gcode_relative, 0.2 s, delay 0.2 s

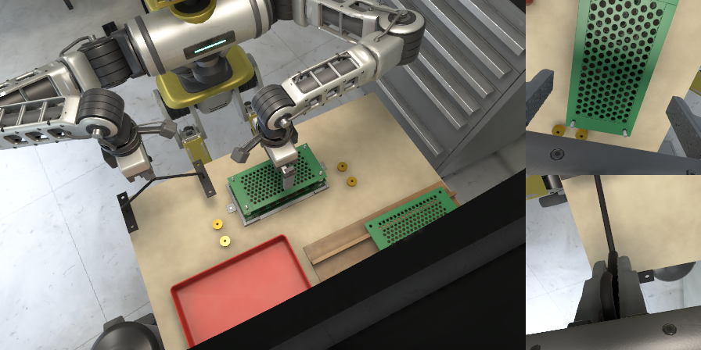R 294 -230 196, 0 0 -100, 100 -1 0, 10. L 369 30 138, 0 0 -100, -100 1 0, 110. Base. Camera 705 -120 850, -41 14 -90, 43 90 -5

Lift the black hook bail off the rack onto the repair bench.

T1 G91 G1 X-0.1 Y-0.1 Z-19.3 A0.0 B0.0 C0.0 S0.3
